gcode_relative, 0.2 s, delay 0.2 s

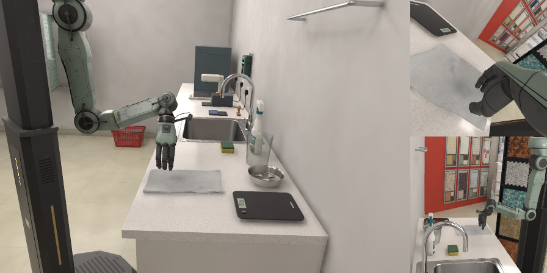R 277 -331 57, -4 -1 -100, -68 -73 4, 42, tips 20 25 149, 27 87 150, 5 86 150, -16 86 146. Camera -399 -1159 543, 69 65 -32, 69 -72 5

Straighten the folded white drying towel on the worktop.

G91 G1 X-10.6 Y22.6 Z-5.4 A0.0 B0.3 C0.0 S25.6
M100 (thumb) -1.0 3.1 0.0
M100 (index) 0.0 -3.6 0.0
M100 (middle) 0.0 -3.8 0.0
M100 (ring) 0.0 -3.0 0.0
